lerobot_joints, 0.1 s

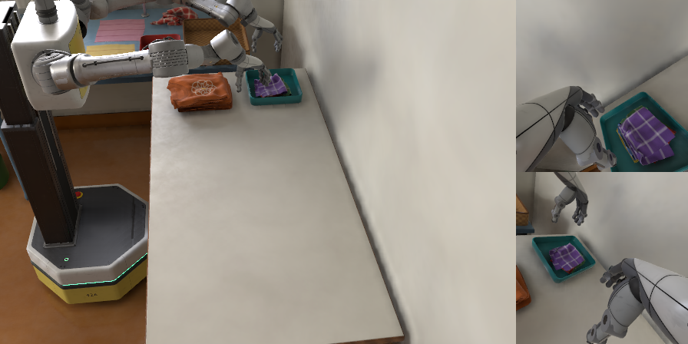R joints 102 43 -105 101 63 -43 73, 723 -20 194, 0 0 -100, 92 39 0, 88, tips 10 -1 134, 25 103 135, 7 103 135, -12 104 131. L joints 73 52 -69 85 55 -65 59, 819 251 183, 1 0 -100, -100 -7 -1, 77, tips 11 -5 134, 25 -98 135, 6 -98 135, -11 -98 132. Torso joints 674. Base. Camera 519 -1684 1288, 11 73 -68, 99 -13 2
{"right_j1.pos": 101.7, "right_j2.pos": 43.4, "right_j3.pos": -105.2, "right_j4.pos": 100.8, "right_j5.pos": 63.2, "right_j6.pos": -42.7, "right_j7.pos": 73.3, "right_grip.pos": 85, "right_thumb_x.pos": 10.2, "right_thumb_y.pos": -0.9, "right_thumb_z.pos": 134.0, "right_index_x.pos": 25.0, "right_index_y.pos": 103.4, "right_index_z.pos": 135.4, "right_middle_x.pos": 6.8, "right_middle_y.pos": 102.7, "right_middle_z.pos": 135.3, "right_ring_x.pos": -11.7, "right_ring_y.pos": 104.0, "right_ring_z.pos": 131.3, "left_j1.pos": 73.1, "left_j2.pos": 51.5, "left_j3.pos": -68.5, "left_j4.pos": 84.7, "left_j5.pos": 54.7, "left_j6.pos": -65.1, "left_j7.pos": 59.1, "left_grip.pos": 74, "left_thumb_x.pos": 11.0, "left_thumb_y.pos": -4.6, "left_thumb_z.pos": 134.2, "left_index_x.pos": 25.3, "left_index_y.pos": -97.9, "left_index_z.pos": 135.3, "left_middle_x.pos": 6.4, "left_middle_y.pos": -97.8, "left_middle_z.pos": 135.2, "left_ring_x.pos": -11.4, "left_ring_y.pos": -98.3, "left_ring_z.pos": 131.9, "t1.pos": 674.2, "forward.pos": 0.0, "left.pos": 0.0, "turn_left.pos": 0.0}

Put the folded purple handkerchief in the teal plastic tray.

{"right_j1.pos": 102.6, "right_j2.pos": 44.2, "right_j3.pos": -104.7, "right_j4.pos": 102.8, "right_j5.pos": 63.4, "right_j6.pos": -44.0, "right_j7.pos": 74.4, "right_grip.pos": 99, "right_thumb_x.pos": 9.2, "right_thumb_y.pos": -9.9, "right_thumb_z.pos": 133.0, "right_index_x.pos": 25.0, "right_index_y.pos": 108.4, "right_index_z.pos": 135.4, "right_middle_x.pos": 6.8, "right_middle_y.pos": 112.7, "right_middle_z.pos": 135.3, "right_ring_x.pos": -11.7, "right_ring_y.pos": 113.0, "right_ring_z.pos": 131.3, "left_j1.pos": 73.1, "left_j2.pos": 54.4, "left_j3.pos": -67.4, "left_j4.pos": 88.6, "left_j5.pos": 57.4, "left_j6.pos": -66.3, "left_j7.pos": 57.3, "left_grip.pos": 93, "left_thumb_x.pos": 9.0, "left_thumb_y.pos": 6.4, "left_thumb_z.pos": 133.2, "left_index_x.pos": 25.3, "left_index_y.pos": -108.9, "left_index_z.pos": 135.3, "left_middle_x.pos": 6.4, "left_middle_y.pos": -108.8, "left_middle_z.pos": 135.2, "left_ring_x.pos": -11.4, "left_ring_y.pos": -109.3, "left_ring_z.pos": 130.9, "t1.pos": 674.1, "forward.pos": 0.0, "left.pos": 0.2, "turn_left.pos": 0.0}
